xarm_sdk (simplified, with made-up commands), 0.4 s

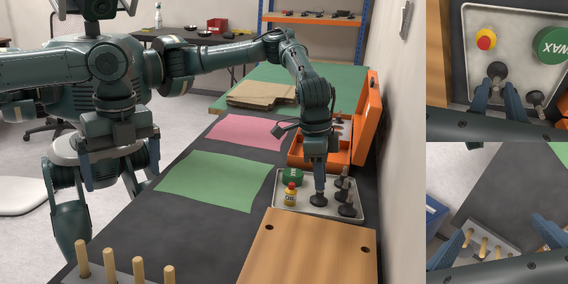R 474 -78 161, 0 0 -100, 0 100 0, 110. L 549 353 62, 15 13 -98, -63 77 0, 24. Base. Camera 1051 -230 494, -78 46 -42, 50 86 1
right.set_servo_cartesian([474.2, -77.7, 161.3, 180.0, 0.0, 180.0])
right.set_gripper_position(850)
left.set_servo_cartesian([549.1, 352.8, 62.0, 179.8, 11.2, -140.7])
left.set_gripper_position(184)
base.move(0.0, 0.0, 0.0)

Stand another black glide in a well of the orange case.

right.set_servo_cartesian([474.2, -77.7, 161.4, 180.0, 0.0, 180.0])
left.set_servo_cartesian([549.1, 352.8, 55.0, 179.8, 11.3, -140.7])
base.move(-0.1, 0.0, 0.0)
